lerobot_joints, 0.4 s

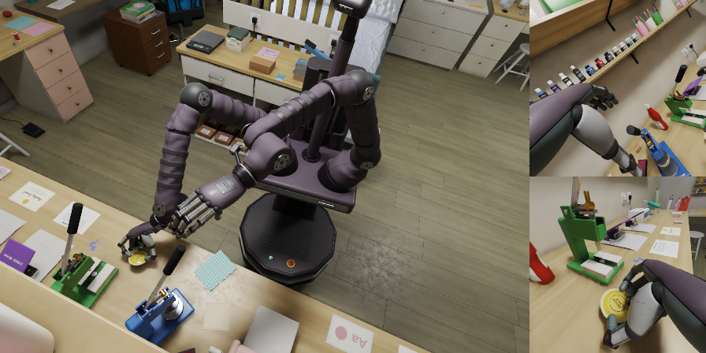R joints 37 32 17 101 59 -36 -12, 636 -496 27, 62 7 -78, 11 -99 -1, 27, tips 15 12 122, 15 73 123, 6 35 73, -9 33 63, -22 32 58. L joints -78 40 -42 83 6 11 5, 615 -245 402, 41 -30 -86, -69 51 -51, 114, tips 15 24 137, 21 -109 141, 4 -109 140, -13 -110 136, -28 -111 118. Torso joints 499. Camera 938 -40 1050, -62 -10 -78, -27 96 9
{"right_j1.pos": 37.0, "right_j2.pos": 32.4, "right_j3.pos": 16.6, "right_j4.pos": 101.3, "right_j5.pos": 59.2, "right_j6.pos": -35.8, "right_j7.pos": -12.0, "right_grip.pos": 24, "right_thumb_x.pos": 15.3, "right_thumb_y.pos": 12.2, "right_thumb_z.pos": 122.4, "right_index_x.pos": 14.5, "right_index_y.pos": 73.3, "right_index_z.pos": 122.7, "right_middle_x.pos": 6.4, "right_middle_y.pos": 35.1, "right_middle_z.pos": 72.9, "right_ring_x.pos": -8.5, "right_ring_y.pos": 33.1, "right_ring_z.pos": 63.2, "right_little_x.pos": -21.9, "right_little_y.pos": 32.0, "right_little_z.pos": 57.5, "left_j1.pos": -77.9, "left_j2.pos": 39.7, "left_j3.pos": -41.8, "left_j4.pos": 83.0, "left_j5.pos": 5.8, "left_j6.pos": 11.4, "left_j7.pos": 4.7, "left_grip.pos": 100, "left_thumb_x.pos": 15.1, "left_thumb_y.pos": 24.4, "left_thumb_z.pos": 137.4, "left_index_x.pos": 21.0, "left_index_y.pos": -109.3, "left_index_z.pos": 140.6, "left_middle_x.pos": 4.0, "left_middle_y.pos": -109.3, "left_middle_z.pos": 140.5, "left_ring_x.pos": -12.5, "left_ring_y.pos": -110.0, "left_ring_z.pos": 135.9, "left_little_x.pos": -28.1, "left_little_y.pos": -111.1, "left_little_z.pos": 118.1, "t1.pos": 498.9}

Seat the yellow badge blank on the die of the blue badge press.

{"right_j1.pos": 33.3, "right_j2.pos": 29.7, "right_j3.pos": 18.6, "right_j4.pos": 103.8, "right_j5.pos": 61.1, "right_j6.pos": -33.1, "right_j7.pos": -17.5, "right_grip.pos": 11, "right_thumb_x.pos": 15.1, "right_thumb_y.pos": 16.9, "right_thumb_z.pos": 121.4, "right_index_x.pos": 15.4, "right_index_y.pos": 67.3, "right_index_z.pos": 120.9, "right_middle_x.pos": 6.4, "right_middle_y.pos": 36.2, "right_middle_z.pos": 66.4, "right_ring_x.pos": -8.5, "right_ring_y.pos": 34.7, "right_ring_z.pos": 58.4, "right_little_x.pos": -22.0, "right_little_y.pos": 33.8, "right_little_z.pos": 52.6, "left_j1.pos": -77.8, "left_j2.pos": 39.8, "left_j3.pos": -41.7, "left_j4.pos": 83.0, "left_j5.pos": 5.8, "left_j6.pos": 11.3, "left_j7.pos": 4.7, "left_grip.pos": 100, "left_thumb_x.pos": 15.0, "left_thumb_y.pos": 24.4, "left_thumb_z.pos": 137.4, "left_index_x.pos": 21.1, "left_index_y.pos": -109.3, "left_index_z.pos": 140.6, "left_middle_x.pos": 4.0, "left_middle_y.pos": -109.3, "left_middle_z.pos": 140.5, "left_ring_x.pos": -12.6, "left_ring_y.pos": -110.0, "left_ring_z.pos": 135.9, "left_little_x.pos": -28.1, "left_little_y.pos": -111.1, "left_little_z.pos": 118.1, "t1.pos": 499.1}
